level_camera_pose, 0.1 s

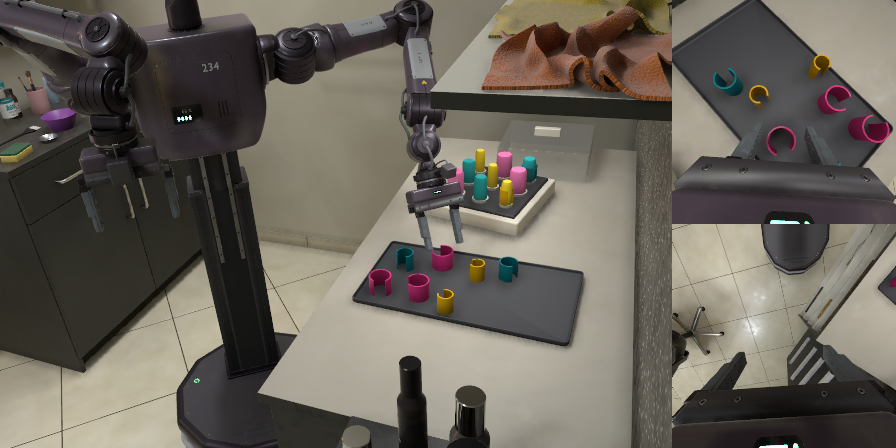R -363 452 875, 0 100 0, 97 0 24, 110. L 169 706 1135, 14 88 -46, -96 -1 -30, 60. Base. Camera 780, -4 49 87, 100 9 0
R409613469500600500597500524110 L542677534514588454404499470060 B500500500

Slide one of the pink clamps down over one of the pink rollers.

L543682534514588454404499470060
